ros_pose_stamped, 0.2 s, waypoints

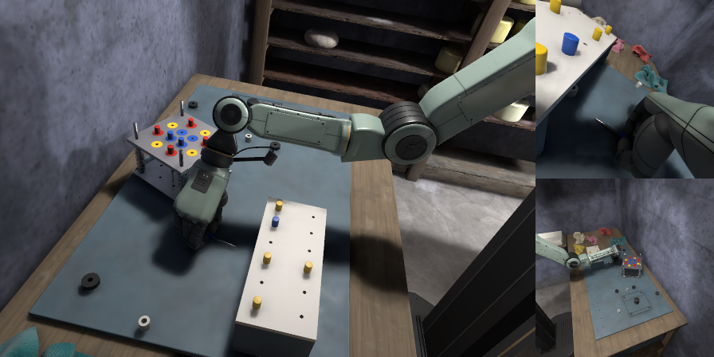R 689 199 891, 0 0 -100, 25 97 0, 0, tips 22 41 129, 24 69 131, 8 52 89, -13 48 79. Base. Camera 547 664 1493, 5 -75 -66, -98 -17 12
pose: {position: {x: 0.6887, y: 0.1988, z: 0.8913}, orientation: {x: -0.128, y: -0.992, z: 0.000, w: 0.000}}
gripper: {position: 0.0005}
thumb: {thumb_x: 0.0221, thumb_y: 0.0408, thumb_z: 0.1292}
index: {index_x: 0.0245, index_y: 0.0685, index_z: 0.1314}
middle: {middle_x: 0.0082, middle_y: 0.0523, middle_z: 0.0892}
ring: {ring_x: -0.0131, ring_y: 0.0484, ring_z: 0.0792}
base: {forward: 0.0000, left: 0.0000, turn_left: 0.000}

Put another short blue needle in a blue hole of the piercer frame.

pose: {position: {x: 0.6887, y: 0.1988, z: 0.8920}, orientation: {x: -0.128, y: -0.992, z: 0.000, w: 0.001}}
gripper: {position: 0.0000}
thumb: {thumb_x: 0.0222, thumb_y: 0.0434, thumb_z: 0.1272}
index: {index_x: 0.0247, index_y: 0.0650, index_z: 0.1294}
middle: {middle_x: 0.0082, middle_y: 0.0523, middle_z: 0.0857}
ring: {ring_x: -0.0131, ring_y: 0.0484, ring_z: 0.0757}
